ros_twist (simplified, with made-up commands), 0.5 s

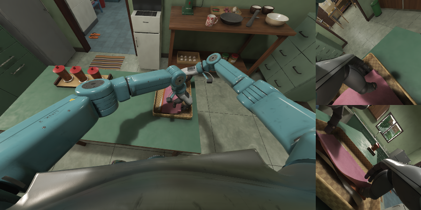R 604 -200 828, 16 23 -96, 17 95 25, 29, tips 15 25 124, 21 69 126, 4 69 126. L 414 -152 830, 6 25 -97, 20 95 26, 28, tips 15 -25 124, 21 -68 126, 4 -68 125. Base. Camera 135 -7 1348, 51 -5 -86, -10 -100 0

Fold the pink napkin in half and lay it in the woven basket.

right_twist: {linear: {x: -0.003, y: -0.014, z: 0.063}, angular: {x: 0.00, y: 0.00, z: 0.00}}
right_gripper: {position: 0.029}
right_thumb: {thumb_x: 0.000, thumb_y: 0.000, thumb_z: 0.000}
right_index: {index_x: 0.000, index_y: 0.000, index_z: 0.000}
right_middle: {middle_x: 0.000, middle_y: 0.000, middle_z: 0.000}
left_twist: {linear: {x: -0.003, y: -0.015, z: 0.062}, angular: {x: 0.00, y: 0.00, z: 0.00}}
left_gripper: {position: 0.028}
left_thumb: {thumb_x: 0.000, thumb_y: 0.000, thumb_z: 0.000}
left_index: {index_x: 0.000, index_y: 0.000, index_z: 0.000}
left_middle: {middle_x: 0.000, middle_y: 0.000, middle_z: 0.000}
cmd_vel: {linear: {x: 0.000, y: 0.000}, angular: {z: 0.000}}
